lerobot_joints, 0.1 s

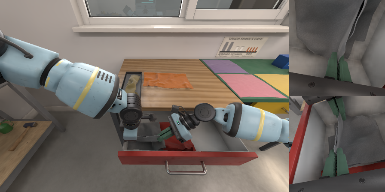R joints 108 48 -90 109 118 -48 126, 452 -70 713, -18 76 -62, 98 14 -13, 4. L joints 152 8 -132 107 108 -53 173, 462 57 697, 1 7 -100, -100 1 0, 3. Torso joints 240. Base. Head 0 42. Camera 247 0 1146, 74 0 -67, 0 -100 0
{"right_j1.pos": 108.0, "right_j2.pos": 48.5, "right_j3.pos": -89.6, "right_j4.pos": 109.0, "right_j5.pos": 118.3, "right_j6.pos": -47.8, "right_j7.pos": 126.3, "right_grip.pos": 3, "left_j1.pos": 152.0, "left_j2.pos": 7.7, "left_j3.pos": -131.7, "left_j4.pos": 106.8, "left_j5.pos": 107.5, "left_j6.pos": -52.8, "left_j7.pos": 172.7, "left_grip.pos": 2, "t1.pos": 240.1, "forward.pos": 0.0, "left.pos": 0.0, "turn_left.pos": 0.0, "pan.pos": -0.1, "tilt.pos": 42.0}

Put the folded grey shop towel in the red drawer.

{"right_j1.pos": 107.4, "right_j2.pos": 48.1, "right_j3.pos": -90.0, "right_j4.pos": 108.5, "right_j5.pos": 118.2, "right_j6.pos": -47.9, "right_j7.pos": 125.9, "right_grip.pos": 0, "left_j1.pos": 152.8, "left_j2.pos": 6.4, "left_j3.pos": -134.0, "left_j4.pos": 107.1, "left_j5.pos": 108.4, "left_j6.pos": -49.7, "left_j7.pos": 172.5, "left_grip.pos": 0, "t1.pos": 241.5, "forward.pos": 0.0, "left.pos": 0.0, "turn_left.pos": 0.0, "pan.pos": -0.1, "tilt.pos": 42.0}
